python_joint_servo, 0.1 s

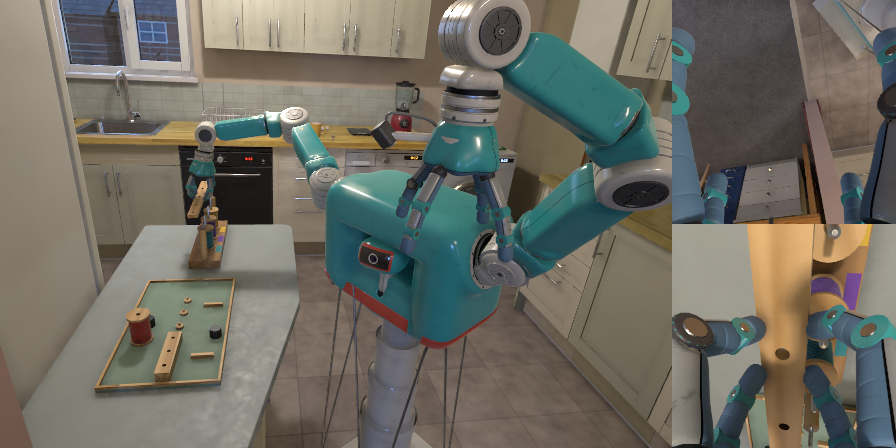R joints 70 129 -88 86 115 -71 -134, 227 -742 192, 14 -9 -99, -22 97 -12, 38, tips 0 -25 121, 26 0 122, 0 27 123, -26 0 122. L joints 154 71 -118 75 -44 115 -60, 374 339 504, 0 0 -100, 0 -100 0, 126, tips 0 73 123, 73 0 123, 0 -73 123, -73 0 123. Torso joints 427. Base. Camera 783 601 703, -61 -69 -39, -76 64 5
right.servo_j([1.220, 2.259, -1.542, 1.505, 2.007, -1.241, -2.330])
right.gripper.move(0.038)
right.move_thumb(0.000, -0.025, 0.121)
right.move_index(0.026, 0.000, 0.122)
right.move_middle(0.000, 0.027, 0.123)
right.move_ring(-0.026, 0.000, 0.122)
left.servo_j([2.686, 1.245, -2.051, 1.315, -0.773, 2.014, -1.051])
left.gripper.move(0.126)
left.move_thumb(0.000, 0.073, 0.123)
left.move_index(0.073, 0.000, 0.123)
left.move_middle(0.000, -0.073, 0.123)
left.move_ring(-0.073, 0.000, 0.123)
torso.move(0.427)
base.move(0.000, 0.000, 0.000)

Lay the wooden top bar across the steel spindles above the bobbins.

right.servo_j([1.216, 2.289, -1.548, 1.560, 2.002, -1.221, -2.310])
right.gripper.move(0.024)
right.move_thumb(0.000, -0.009, 0.113)
right.move_index(0.000, 0.000, 0.108)
right.move_middle(0.000, -0.001, 0.108)
right.move_ring(0.001, 0.000, 0.108)
left.servo_j([2.687, 1.246, -2.051, 1.316, -0.774, 2.014, -1.051])
